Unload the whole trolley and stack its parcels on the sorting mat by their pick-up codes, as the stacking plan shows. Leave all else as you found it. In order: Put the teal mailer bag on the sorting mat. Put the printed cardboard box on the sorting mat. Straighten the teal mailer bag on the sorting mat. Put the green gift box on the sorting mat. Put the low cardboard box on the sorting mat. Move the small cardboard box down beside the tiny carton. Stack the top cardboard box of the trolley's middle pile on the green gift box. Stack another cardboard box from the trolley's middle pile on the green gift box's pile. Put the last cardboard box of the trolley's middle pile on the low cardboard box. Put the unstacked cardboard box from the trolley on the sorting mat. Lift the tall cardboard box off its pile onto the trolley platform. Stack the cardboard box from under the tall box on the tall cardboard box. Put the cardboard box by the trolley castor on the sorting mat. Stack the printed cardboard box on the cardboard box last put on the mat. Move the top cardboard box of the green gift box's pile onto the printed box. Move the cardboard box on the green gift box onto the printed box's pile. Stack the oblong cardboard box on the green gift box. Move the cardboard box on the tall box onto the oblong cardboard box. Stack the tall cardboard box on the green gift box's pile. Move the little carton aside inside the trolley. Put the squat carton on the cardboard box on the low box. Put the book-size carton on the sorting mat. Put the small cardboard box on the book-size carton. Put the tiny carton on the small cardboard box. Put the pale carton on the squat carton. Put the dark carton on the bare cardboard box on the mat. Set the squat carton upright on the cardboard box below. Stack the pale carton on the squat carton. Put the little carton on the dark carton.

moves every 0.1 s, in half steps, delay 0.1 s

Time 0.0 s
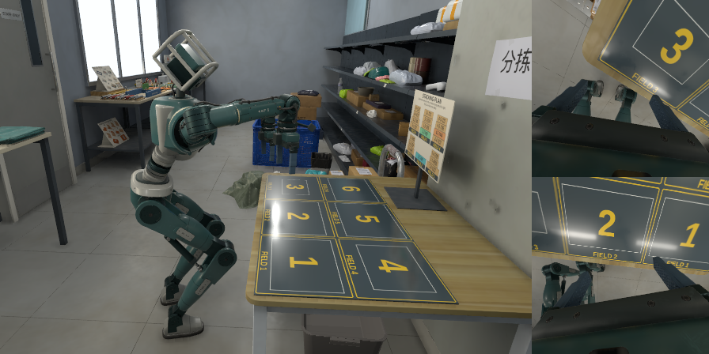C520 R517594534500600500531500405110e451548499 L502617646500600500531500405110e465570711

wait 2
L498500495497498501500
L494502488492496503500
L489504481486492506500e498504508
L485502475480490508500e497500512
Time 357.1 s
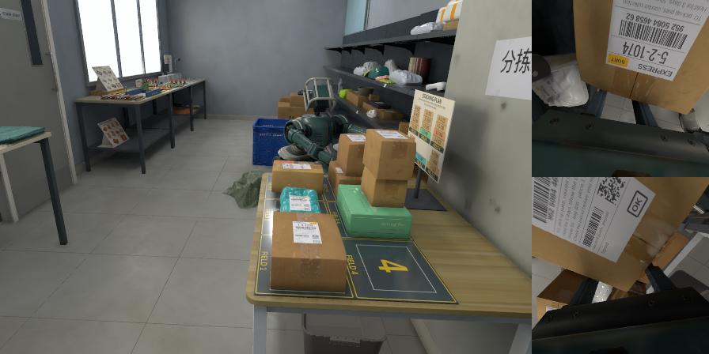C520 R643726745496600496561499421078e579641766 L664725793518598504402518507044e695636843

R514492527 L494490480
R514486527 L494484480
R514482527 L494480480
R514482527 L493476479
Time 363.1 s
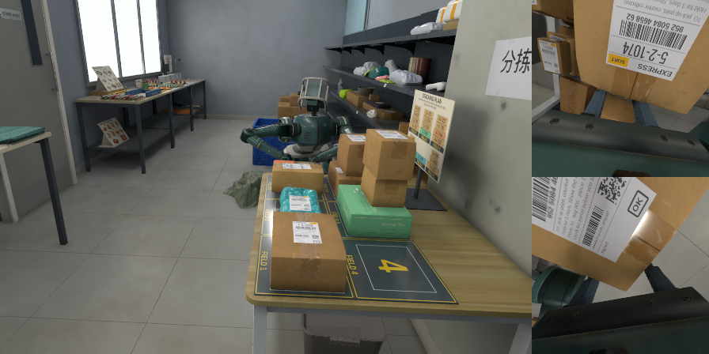C520 R532717790496600504427500432076e470629811 L581716773506598483500517599044e645633803

R520512496497494496500 L469512509e478510500
R522506495 L472508511e488510501
R520502494 L472504511
hold
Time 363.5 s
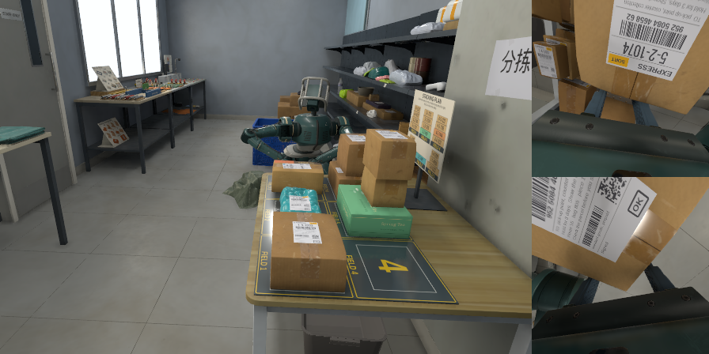C520 R531721791496600504426499433076e471630810 L580720773505598482501518598044e643635803

hold
R514496498498492495510 L479494507
R508496502498492495508 L486494506
R497496510 L498494504
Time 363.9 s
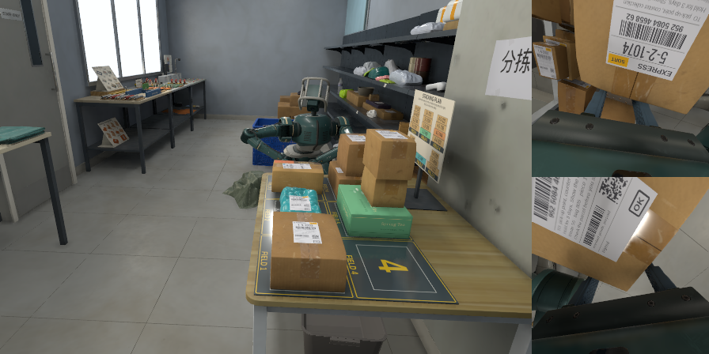C520 R531721791497600503427500432085e470630811 L580720773504598483501517598044e643635803

R487496514 L513494500
R480498515 L524496496
R481498511 L521498497
R489486508e484508523 L512486497
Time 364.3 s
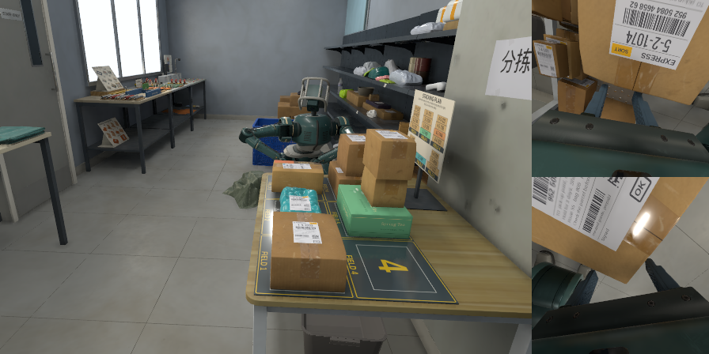C520 R528721794498600503428500431084e467630816 L583719773503598482501518598044e647635803

R496470503 L503470499
R499452497500498500500 L501450503499498497500
R502438492499496502500 L504438506499496497500
R505442480499490502500e497490505 L505442518498490499500e511458501
